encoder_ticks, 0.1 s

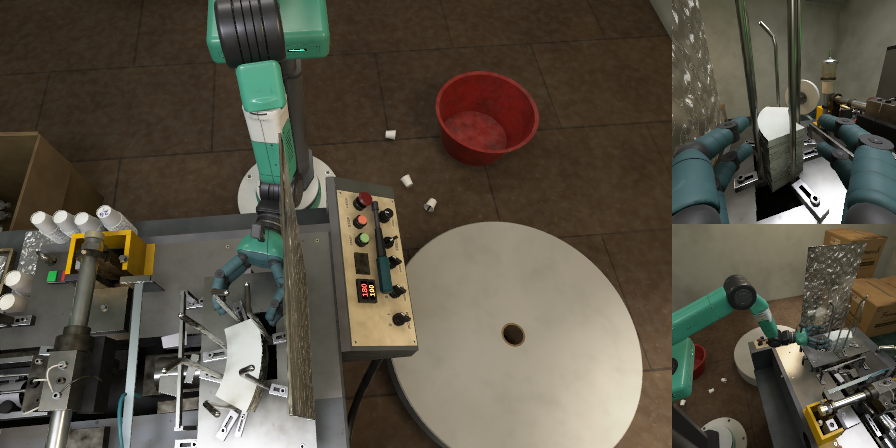R joints -6 63 99 24 -74 83, 789 -16 1070, 96 -28 0, -28 -96 -1, 77, tips 18 -47 147, 18 46 146, -18 47 146, -18 -47 147. Torso joints 914. Camera 983 120 1832, -42 4 -91, 9 100 1
1975,2766,3177,2319,1207,2997,77,18,-47,147,18,46,146,-18,47,146,-18,-47,147,914

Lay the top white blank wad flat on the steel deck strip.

1979,2788,3121,2319,1241,2984,78,18,-47,147,18,47,146,-18,47,146,-18,-47,147,914
